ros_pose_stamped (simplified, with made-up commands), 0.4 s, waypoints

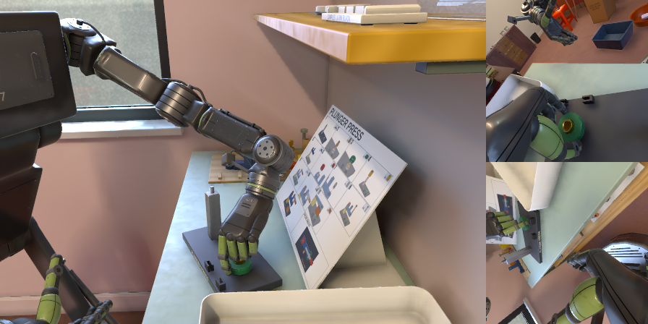R 402 -178 102, -37 91 17, 34 30 -89, 96, tips 15 -12 123, 21 106 124, 4 106 125, -13 107 122, -28 104 102. L 567 53 42, -1 0 -100, 19 98 0, 31, tips 16 -15 124, 14 -77 125, 7 -45 62, -10 -43 56, -22 -42 50. Base. Camera 859 -511 504, -41 83 -37, 90 43 -3
right_pose: {position: {x: 0.4021, y: -0.1782, z: 0.1015}, orientation: {x: -0.589, y: -0.261, z: -0.024, w: 0.765}}
right_gripper: {position: 0.0960}
right_thumb: {thumb_x: 0.0149, thumb_y: -0.0120, thumb_z: 0.1231}
right_index: {index_x: 0.0211, index_y: 0.1056, index_z: 0.1242}
right_middle: {middle_x: 0.0039, middle_y: 0.1063, middle_z: 0.1253}
right_ring: {ring_x: -0.0125, ring_y: 0.1067, ring_z: 0.1216}
right_little: {little_x: -0.0281, little_y: 0.1044, little_z: 0.1022}
left_pose: {position: {x: 0.5665, y: 0.0531, z: 0.0415}, orientation: {x: -0.094, y: -0.996, z: -0.001, w: 0.003}}
left_gripper: {position: 0.0314}
left_thumb: {thumb_x: 0.0156, thumb_y: -0.0149, thumb_z: 0.1243}
left_index: {index_x: 0.0143, index_y: -0.0774, index_z: 0.1255}
left_middle: {middle_x: 0.0066, middle_y: -0.0452, middle_z: 0.0622}
left_ring: {ring_x: -0.0101, ring_y: -0.0432, ring_z: 0.0560}
left_little: {little_x: -0.0219, little_y: -0.0418, little_z: 0.0505}
base: {forward: 0.0000, left: 0.0000, turn_left: 0.000}

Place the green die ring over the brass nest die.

right_pose: {position: {x: 0.4021, y: -0.1783, z: 0.1015}, orientation: {x: -0.590, y: -0.261, z: -0.024, w: 0.764}}
left_pose: {position: {x: 0.5665, y: 0.0536, z: 0.0408}, orientation: {x: 0.000, y: -1.000, z: -0.004, w: 0.000}}
left_gripper: {position: 0.0396}
left_thumb: {thumb_x: 0.0150, thumb_y: -0.0099, thumb_z: 0.1243}
left_index: {index_x: 0.0148, index_y: -0.0830, index_z: 0.1255}
left_middle: {middle_x: 0.0066, middle_y: -0.0436, middle_z: 0.0702}
left_ring: {ring_x: -0.0101, ring_y: -0.0415, ring_z: 0.0608}
left_little: {little_x: -0.0214, little_y: -0.0401, little_z: 0.0553}
base: {forward: 0.0001, left: 0.0001, turn_left: 0.000}
